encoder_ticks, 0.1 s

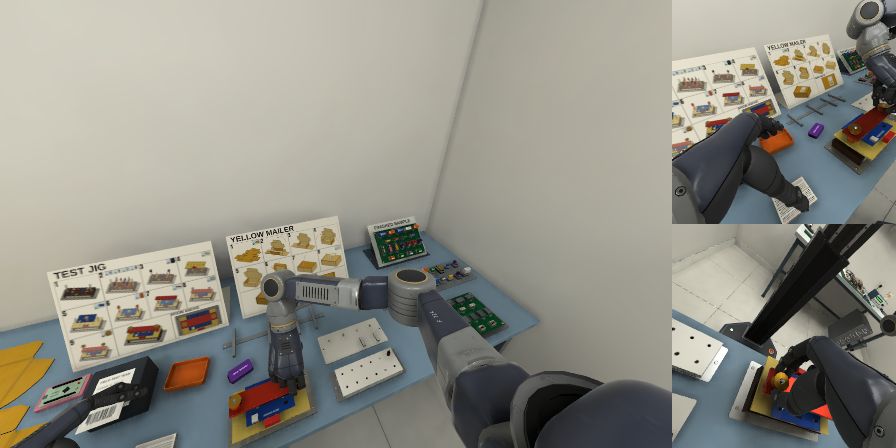R joints 11 71 -91 62 105 -99 -121, 408 -35 100, 0 1 -100, -99 13 0, 22, tips 15 28 125, 24 64 125, 6 64 126, -10 41 66, -21 39 60. L joints 100 38 -77 95 89 -77 -27, 412 303 147, 0 -56 -83, -94 29 -19, 96, tips 15 12 123, 21 -106 124, 4 -106 125, -13 -107 122, -28 -104 102. Torso joints 651. Base. Camera 117 -30 715, 80 -30 -53, -35 -94 0
2172,2851,1018,2749,3242,917,676,22,15,28,125,24,64,125,6,64,126,-10,41,66,-21,39,60,3188,2481,1177,3124,3066,1171,1739,96,15,12,123,21,-106,124,4,-106,125,-13,-107,122,-28,-104,102,651,0,0,2048

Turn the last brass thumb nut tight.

2180,2847,1022,2754,3242,926,696,5,16,43,121,23,57,123,6,59,123,-10,41,63,-21,39,57,3188,2481,1177,3125,3065,1171,1739,96,15,12,123,21,-106,124,4,-106,125,-13,-107,122,-28,-104,102,651,0,0,2048
